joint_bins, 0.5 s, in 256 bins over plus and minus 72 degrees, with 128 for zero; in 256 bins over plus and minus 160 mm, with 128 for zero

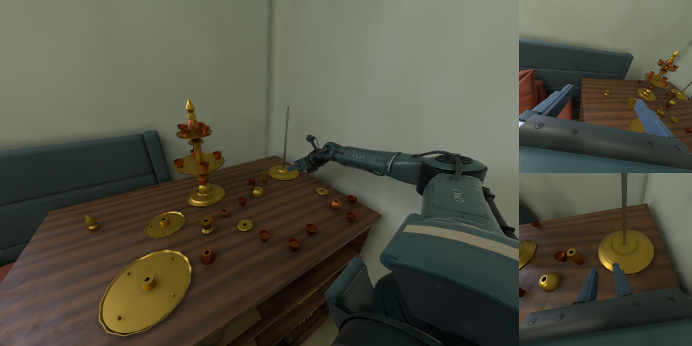R joints 106 85 -117 74 -63 30 -28, 546 -611 89, 80 3 -60, 3 -100 0, 26. L joints 25 119 -13 123 -51 14 -10, 468 313 338, 86 -42 -29, -44 -90 0, 110. Torso joints 265. Base. Head -39 29. Camera 100 -57 441, 68 -55 -48, -63 -78 0

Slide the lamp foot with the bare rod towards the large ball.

117 106 125 102 121 114 156 61 128 128 128 128 128 128 128 255 128 128 128 128 128 128
